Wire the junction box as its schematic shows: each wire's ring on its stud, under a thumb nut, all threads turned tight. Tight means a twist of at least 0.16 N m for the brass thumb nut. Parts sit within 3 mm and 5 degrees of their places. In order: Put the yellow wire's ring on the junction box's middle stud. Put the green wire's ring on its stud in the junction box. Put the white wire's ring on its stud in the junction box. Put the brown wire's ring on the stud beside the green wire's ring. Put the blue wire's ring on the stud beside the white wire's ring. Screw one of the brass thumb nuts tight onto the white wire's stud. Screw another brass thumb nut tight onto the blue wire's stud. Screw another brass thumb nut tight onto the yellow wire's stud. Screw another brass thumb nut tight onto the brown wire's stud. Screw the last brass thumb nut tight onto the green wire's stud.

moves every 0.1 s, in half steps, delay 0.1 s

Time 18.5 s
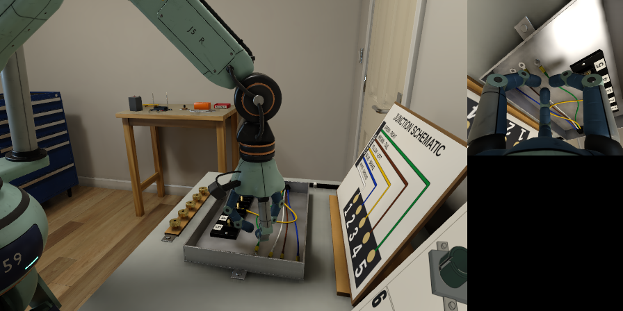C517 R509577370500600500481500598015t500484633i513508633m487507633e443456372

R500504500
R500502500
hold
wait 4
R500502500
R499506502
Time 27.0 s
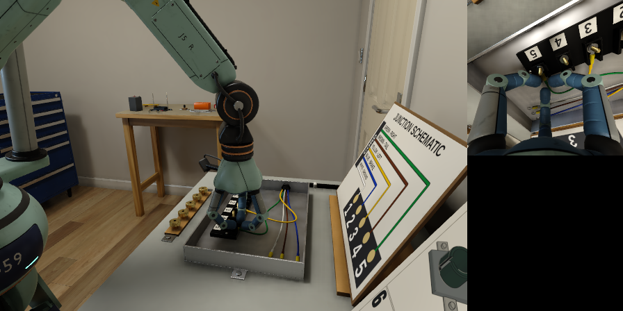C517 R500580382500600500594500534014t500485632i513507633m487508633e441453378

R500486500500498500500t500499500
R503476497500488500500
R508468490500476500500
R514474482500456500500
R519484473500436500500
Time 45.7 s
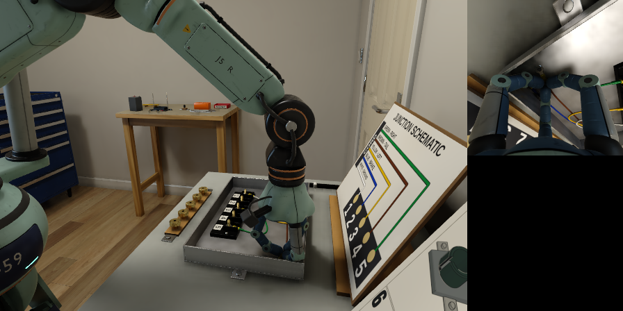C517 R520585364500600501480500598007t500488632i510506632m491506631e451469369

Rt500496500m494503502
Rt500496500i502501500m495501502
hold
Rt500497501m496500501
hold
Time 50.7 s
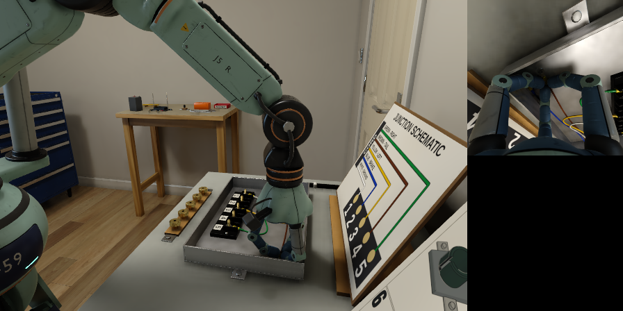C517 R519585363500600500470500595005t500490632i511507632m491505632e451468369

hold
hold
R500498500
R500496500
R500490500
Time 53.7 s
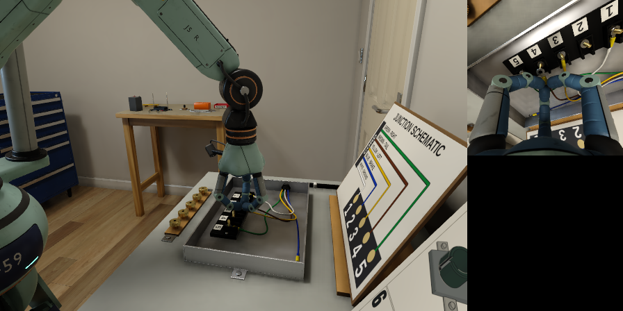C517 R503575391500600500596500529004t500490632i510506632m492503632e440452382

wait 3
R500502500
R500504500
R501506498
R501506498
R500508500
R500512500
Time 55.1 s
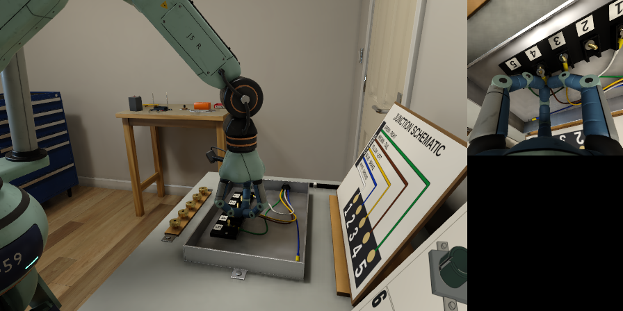C517 R503578391500600500596500530004t500491632i510506632m492503632e442454382

R501504503500496500500
hold
R500502500500498500500
R500502500
hold
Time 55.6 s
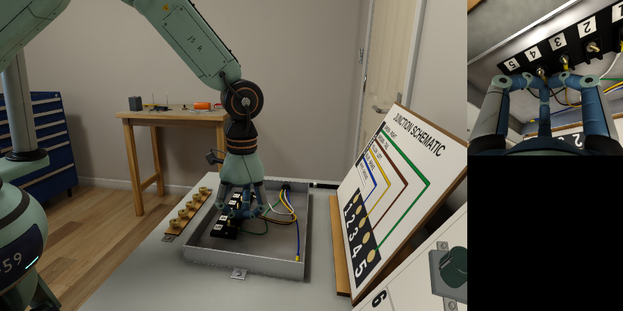C517 R503580391500600500595500532004t500491632i510506632m492503632e442455382

hold
hold
Rt500501499i496497498m503500498
Rt500499500i499499499m500501499
Rt500496500i501500500m497503500
Rt500495501i502501501m496504501
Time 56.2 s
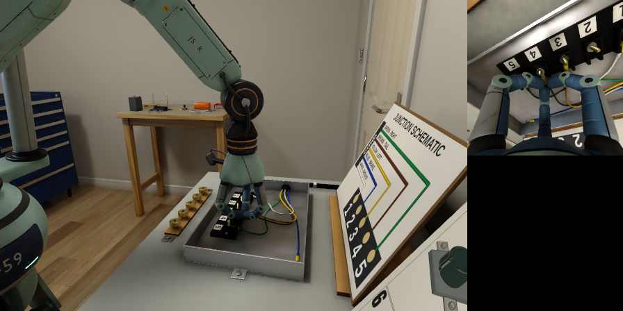C517 R503580391500600500595500532005t500490632i510506632m492503632e442455382

Rt500495501i503501501m496504502
Rm497503501
Rm499501500
hold
hold
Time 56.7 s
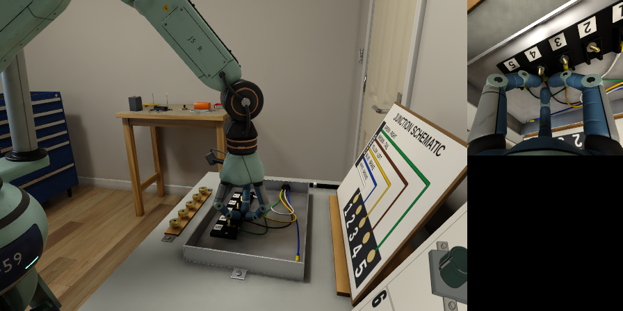C517 R503580391500600500595500532014t500485632i513507633m487508633e442455382

R507500499
R515500495t500501500
R520500493t500503499i497498498m503498498
R517502494t500504498i494497497m505497497
R512500496t500504500i496498500m503498500
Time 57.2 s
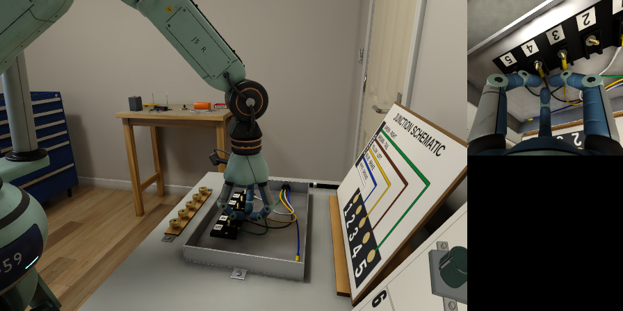C517 R506580390500600500595500532013t500486632i513507633m488507632e443456382

R507500499t500504501i497498501m503498502
Rt500503501i497498501
R501502498t500504500i496498500m503498500
R500506500t500505500i496498500m505497500
R500508500t500503500i498499500m502499500
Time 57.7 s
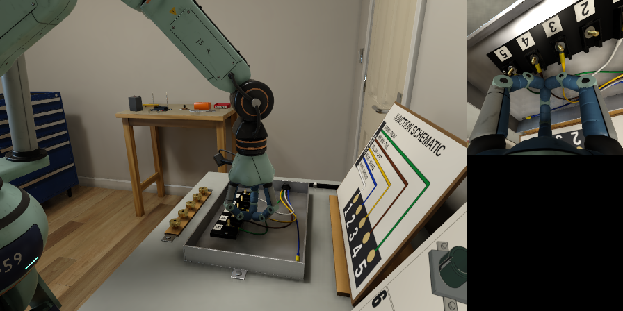C517 R507580389500600500595500532001t500491633i507504633m492505633e444458382

R500508500t500502498i496498497m504498497
R500508500t500503497i495497496m505497496
Rt500503498i495497497
Rt500504498i495496497
Rt500506496i492495494m508495494
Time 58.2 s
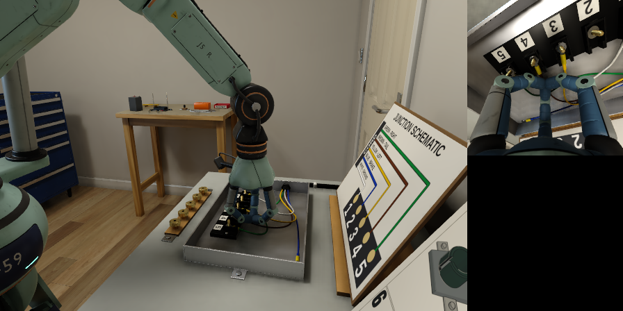C517 R507582389500600500595500532000t500492633i506504633m493504633e445459382

Rt500505497i494496495m507496495
Rt500506496i493495494m508496494
Rt500502498i496497496m504498496
Rt500496499i503501498m498501498
Rt500492500i507503499m493504499
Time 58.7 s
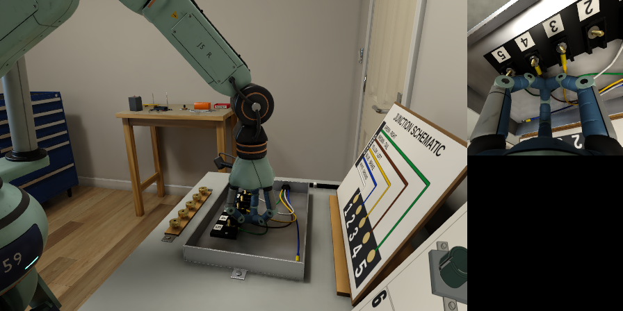C517 R507582389500600500595500532000t500493633i506504633m494504633e445459382

Rt500492501i507503501
Rt500493501i505503501m495503501
Rt500494502
hold
Rt500495502
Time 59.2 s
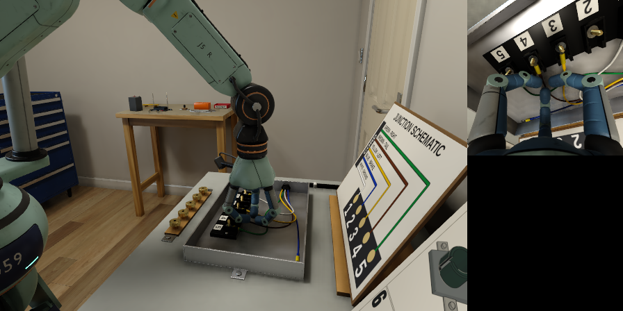C517 R508581389500600500595500532014t500486631i513508632m487508633e445459382

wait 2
R498496499t500483502i511506500m489506500
R498488499t500472506i521512509m479512509
R499474497499498497500t500462513i524514514m476514514
R499464493499494497500t500462512i517510512
R502458484496486494500
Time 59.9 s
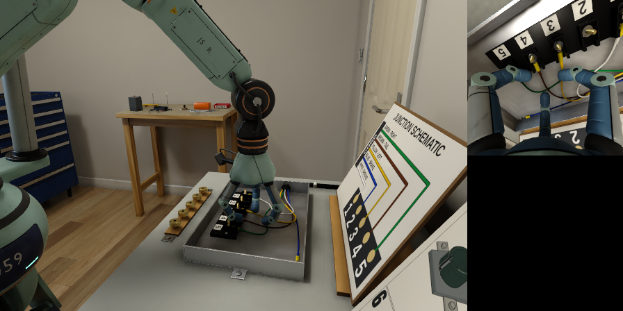C517 R508578390500600500595500532056t500462638i531518641m469518641e444457382

R506460474494478493500t500483502
R511468463489468489500t500491500
R517476457486460486500t500514500
R521488453483454484500t500517501
R523496449481450484500t500514501
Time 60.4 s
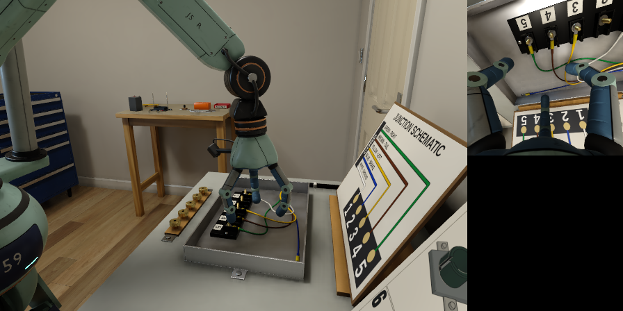C517 R511569382509599494584496554084t500440646i539523646m461523647e439451380

R521500448478450485500
R521500448477452487500t500503500
R520500450474454489500
R521500448472454489500
R523500449471454491500
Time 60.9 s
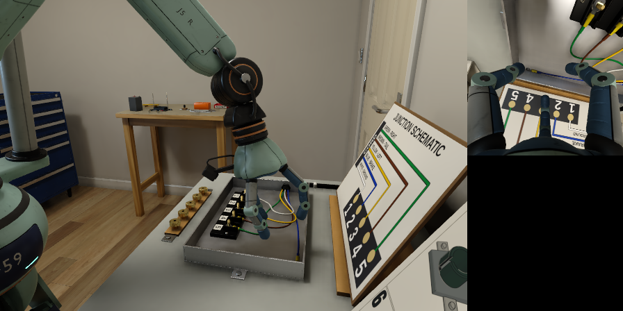C517 R517569368527595483551501586074t500455646i539523647m461523647e437449376

R522500451471458491500
R518504456473464493500
R515506463476468495500
R513510473483478495500
R509512482486486497500
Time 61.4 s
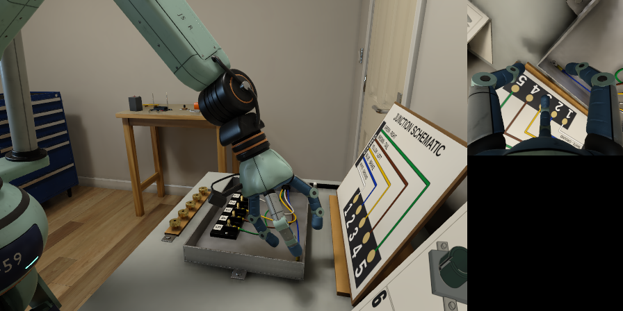C517 R523569355542587474516521596074t500455646i539523647m461523647e438450373

R504508491
R502504496
hold
R500502500
hold
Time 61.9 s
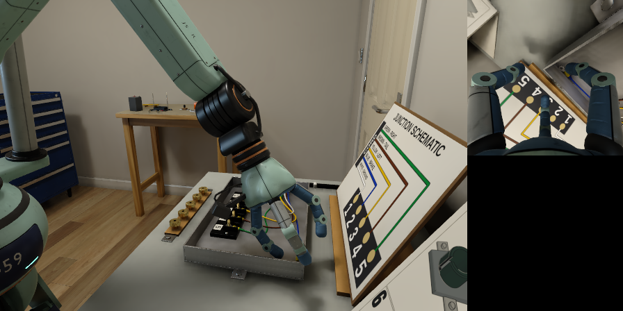C517 R524571353545585472510527596074t500455646i539523647m461523647e439452372

hold
hold
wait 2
R507500499
R512500496
R520502493500498500500
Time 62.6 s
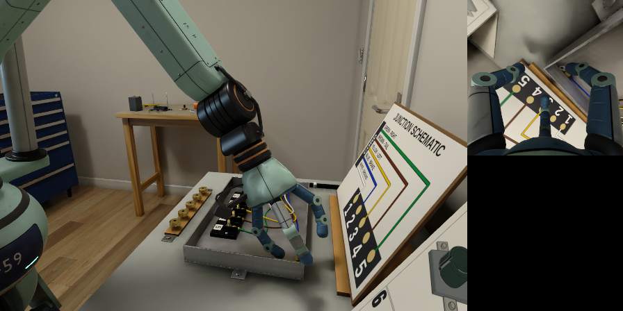C517 R525571353545585472510527596074t500455646i539523647m461523647e440452372

R528502490
R530504490
R527508492
R517510494
R508514497
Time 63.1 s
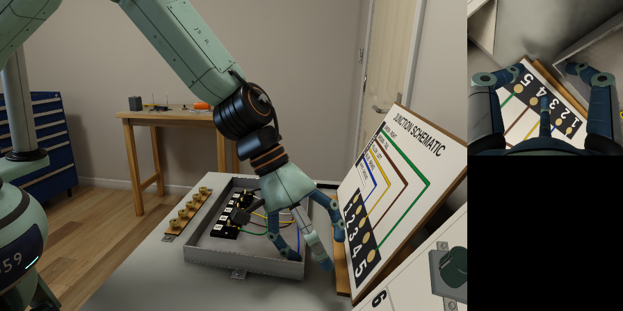C517 R532573350545585472509527596074t500455646i539523647m461523647e443456371

R503514499
R500514500
R500510500
R500508500
hold
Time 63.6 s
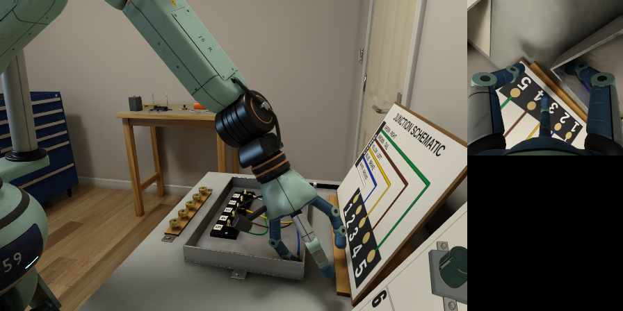C517 R532576350545585472509526596073t500455646i538522646m461523647e445458371

Ri502501501
R501504503
R498504506i503502501
R492504510i504503501
R486502514
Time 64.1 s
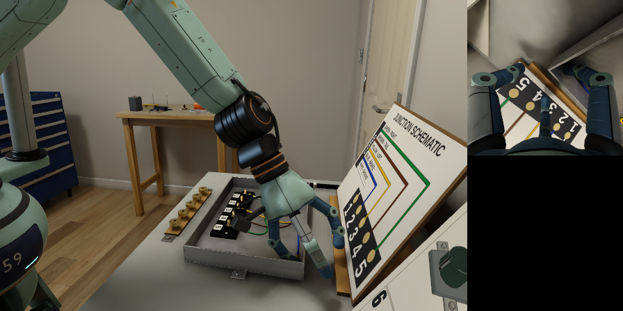C517 R531576351545585472509526596071t500455646i535520646m461523647e445458371

R482502517i507505502
R481502516i508506502
R479502515
R477504514i509506501
R477504510
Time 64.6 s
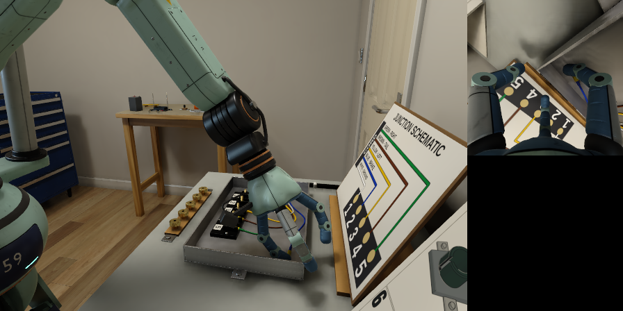C517 R526576355545585472509527596071t500455646i535521647m461523647e443455373

R477504508i511507501
R480504507
R487504506i511507501
R491504505i510505500
R494504504
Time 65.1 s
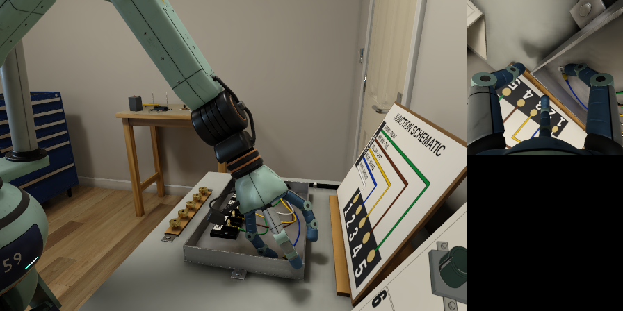C517 R521576356545585472510526596073t500455646i537522647m461523647e441453374

hold
Ri511505501
hold
hold
R500500500i511505501
R500496500
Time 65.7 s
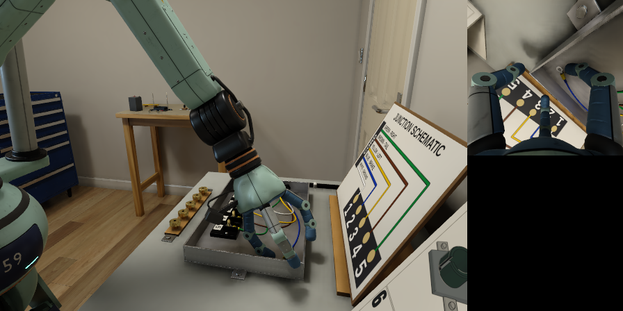C517 R521576357545585472510526596073t500455646i538522646m461523647e441453374

R500488500
R500482500
R500484500i502501500
R503488497i494497499
R512494492i492496499
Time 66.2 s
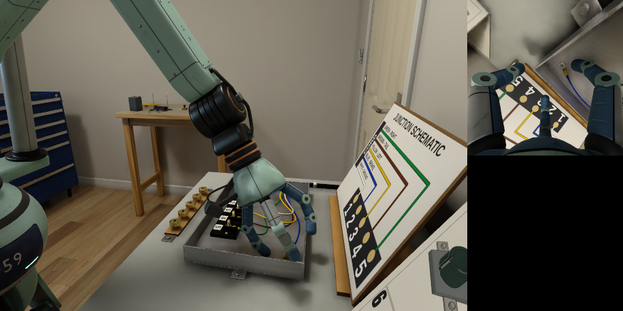C517 R521572357545585472509527596080t500455646i547527647m461523647e439451374

R518498488
R519502486i496498500
R518506488
R513510490
R507514494
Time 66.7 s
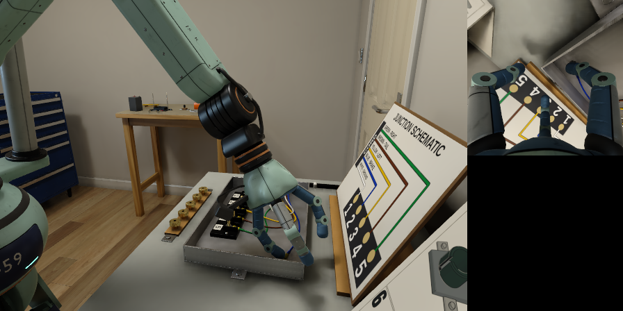C517 R525573354545585472510527596074t500455646i539523647m461523647e440453372

R503514499
R502514501
R502510501
R500508500
hold
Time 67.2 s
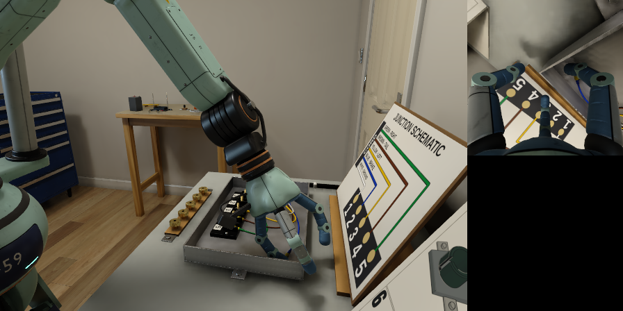C517 R526576353545585472509527596072t500455646i537521646m461523647e442455372

Ri503503501
R498502504i505503501
R497502507i506504501
R492502510
R487502510i507506501
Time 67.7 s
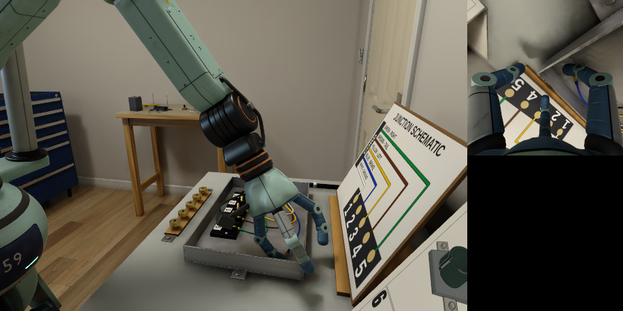C517 R525576354545585472509526596071t500455646i535520646m461523647e442455372

R483502510i508506501
R482504508i509506501
R485504505i509506501
R490504504
Ri510506501
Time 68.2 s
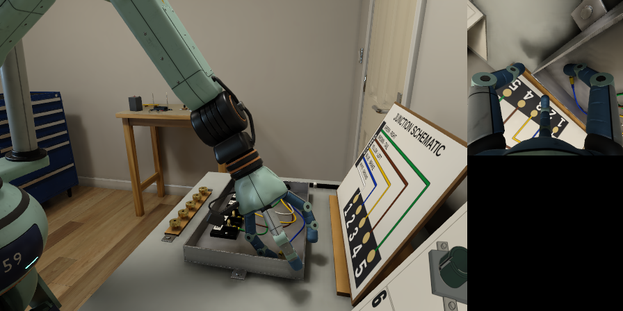C517 R521576356545585472509526596073t500455646i537522646m461523647e441453373

Ri509505501
R497504501
Ri509506501
hold
Ri510506501
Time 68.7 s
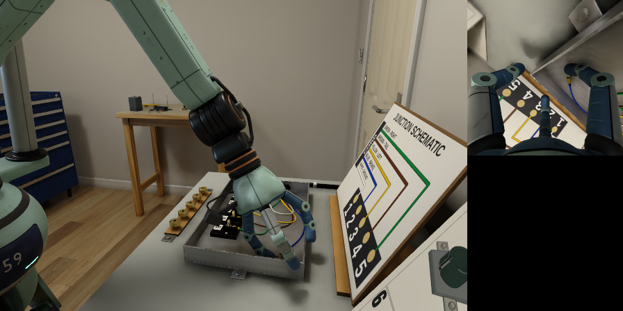C517 R521576356545585472509526596073t500455646i537522646m461523647e441453373

R500502500t500505496i499499494m505497494
R499498502t500510492i491494487m510494487
R499490502501502503500t500512487i489493487m511494487
R498482504505504504500t500512490i489493492m510494492
R498482506508504507500i490494497m510494497
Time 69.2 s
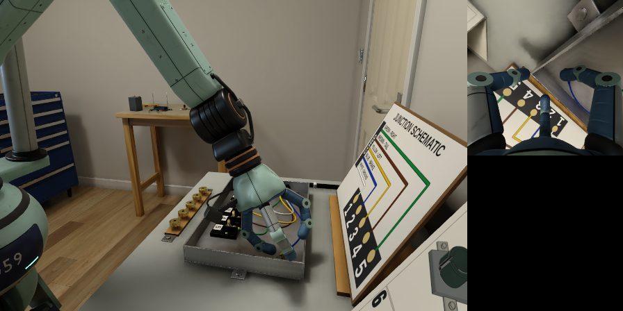C517 R520575356544586472510526596049t500467636i528516634m472516634e440452374

R497488507511506511500i490494499m509495499
R498496510512506513500t500502499i489494499m511494499
R495500511514508514500t500504500i495498500m505497500
R495500511514508514500t500506500i496498500m504497500
R495500511514508514500t500506500i498499500m503498500
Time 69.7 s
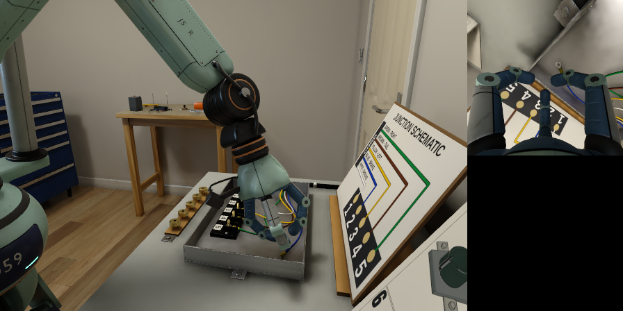C517 R519573359533592479514517598025t500475633i516509632m484509633e439451373

R495500511515508517500t500505500
R497500512515508517500t500505500
R497500512513508516500t500505500i499499500
R495500511511508515500t500501499i498499499m502499499
R495500511511508515500t500502498i495497497m504498497
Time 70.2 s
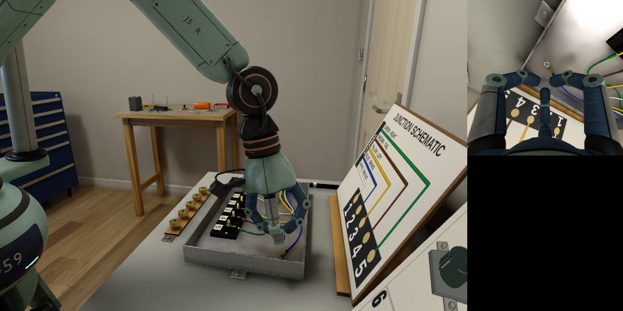C517 R518572362518598489520508598016t500483633i514508632m487507633e441453372

R497500512513510516500t500502500i500500501m500501500
R498500510511510515500t500502501i501501501
R497504507510508513500m498501502
R497508507508506512500
R498512506505504509500i501500500
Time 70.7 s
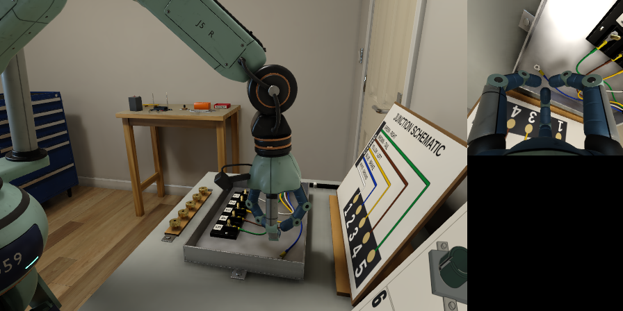C517 R517573365504600498527501596014t500485633i513508632m487508633e444458371

R498516504504502506500
R500512500
R501508498
R500504500
hold
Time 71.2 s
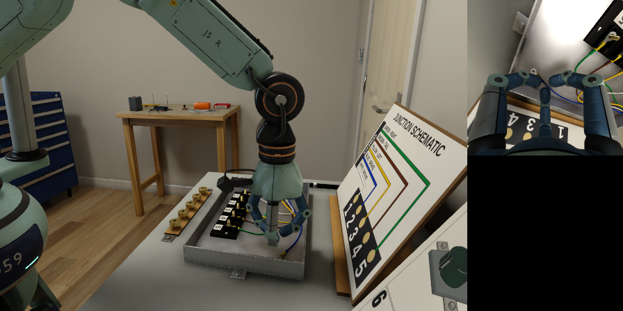C517 R516576366500600500528500596015t500485633i513508632m487508633e447461370

hold
R500502500
hold
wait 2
R503492499499500497500t500488500i510506500m490506500
R503484499t500482503i520512508m479512508
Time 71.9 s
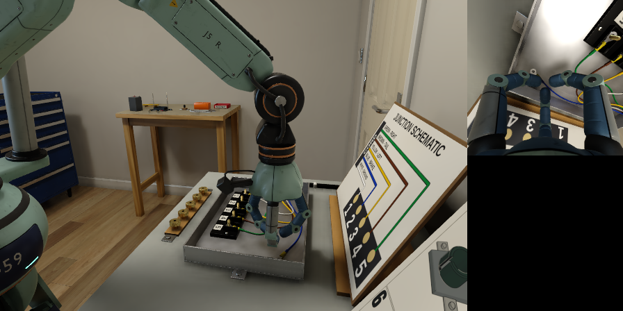C517 R516576366500600500528500596015t500484633i514508632m487508633e447461370

R503474497496498494500t500478510i523513514m477513513
R509468495493494491500t500480513
R512470492492492488500i509505506m491505506
R514482493490492487500i503502502
R515490491489492485500t500498501
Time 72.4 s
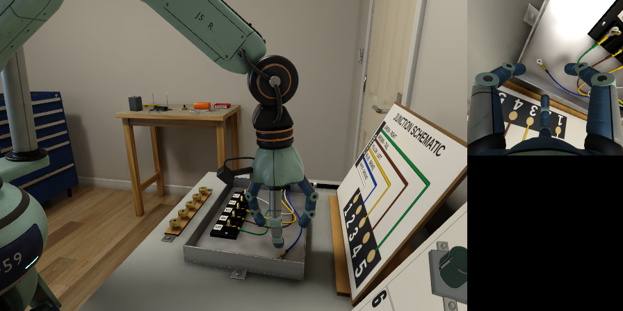C517 R519569364508600495524503597072t500456646i538522646m462522646e443456371

R515496491489492485500
R515500491489492485500
R515502491487492484500
R517500490487492484500
R515500489486492486500
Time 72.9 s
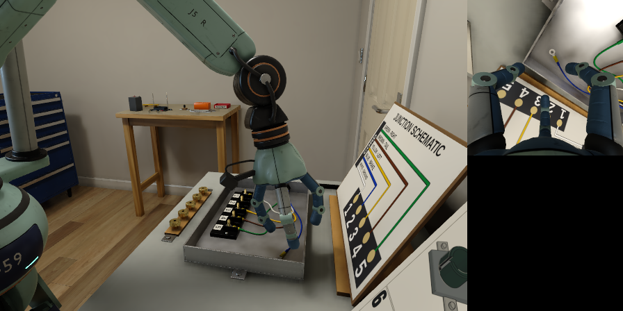C517 R523569362523596486518510598074t500455647i539523647m461522646e441454372

R515500491486492486500
R515500491487492484500
R515500491487492484500
R515502491486492486500
R515502491487494488500
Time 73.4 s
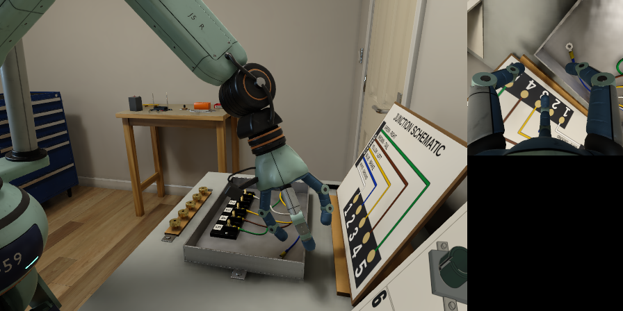C517 R527568359536590478513519597074t500455647i539523647m461522646e441453374

R512504492489494489500
R509508495492496493500
R505512498495498496500
R503514499497498497500
R500518500
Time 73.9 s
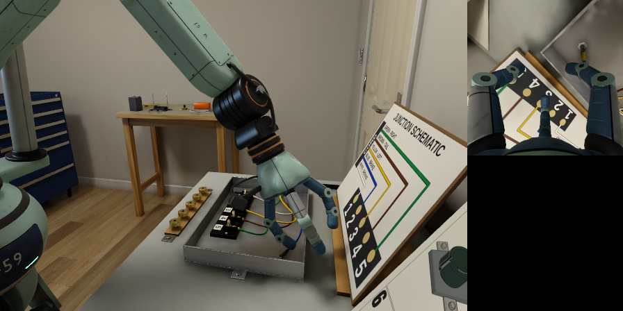C517 R530570357545585472510526596074t500455647i539523647m461522646e442454374

R500518500
R503516499
R501512498
R500510500
hold
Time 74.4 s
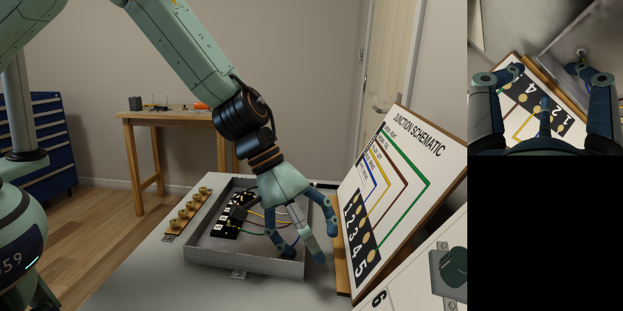C517 R531575357545585472510527596074t500455647i539523647m461522646e444457374

R499502502
R495500502
R490500504
R486500507
R481500510
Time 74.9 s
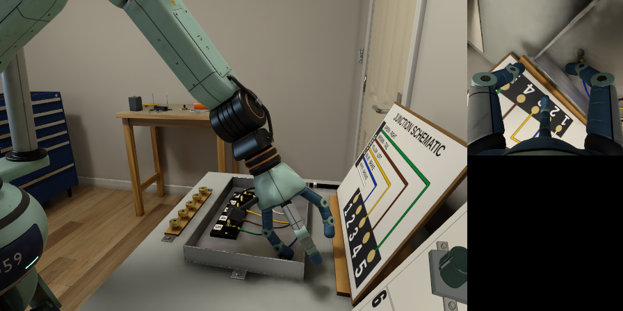C517 R529575358545585472509527596074t500455647i539522647m461522646e444456374

R478500511
R476500512
R476500512
R476502512
R481502510
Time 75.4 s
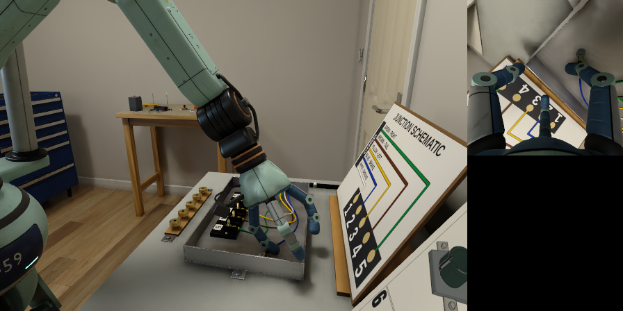C517 R523575361545585472510526596074t500455647i539522647m461522646e441453376

R486500507
hold
R497500503
hold
hold
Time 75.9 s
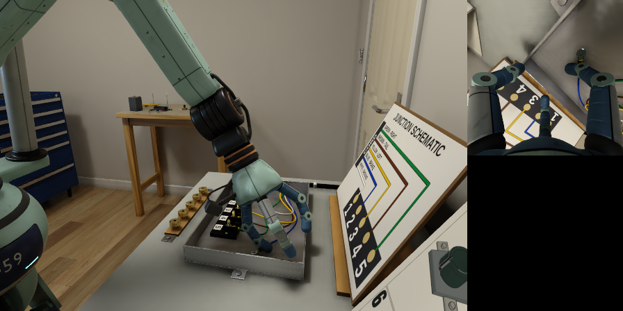C517 R520575362545585472510527596074t500455647i538522647m461522646e440452377

hold
R500496500502502501500t500508493i490494486m510494487
R498490499503502503500t500512489
R498488499504502506500t500512487i491494488m510494488
R497488501507504509500t500510492i491495496m509495495
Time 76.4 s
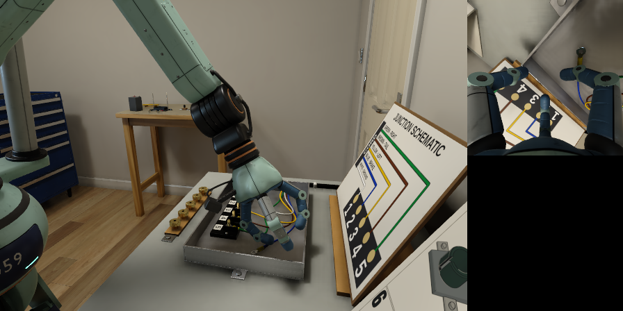C517 R520574362544586473510525596052t500464639i528516635m471517635e439451377

R496494505509504510500i490494499m510495498
R495496507513504512500t500504499i489494500m511494500
R494500504514506514500t500503499i491495500m509495500
R496500505513508516500t500506500i495497500m504497500
R495500507513506516500t500507500i497498500m503498500
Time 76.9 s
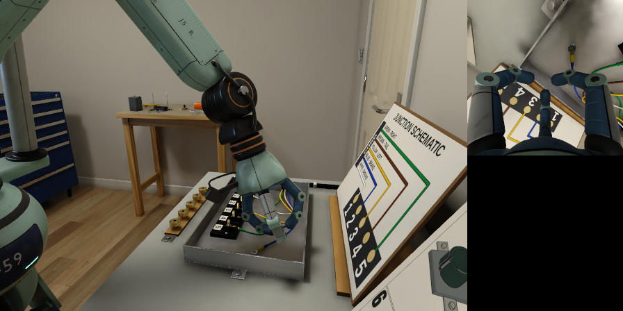C517 R519573363533592480513517598026t500474633i516509633m484509633e439450375

R495500507513506516500t500501500i498499499m502499499
R494500504513506516500t500502498i495497497m505497497
R494500504513506516500t500505500i499500500m501499500
R495500507511508515500m500500501
R495500507511508515500t500505500
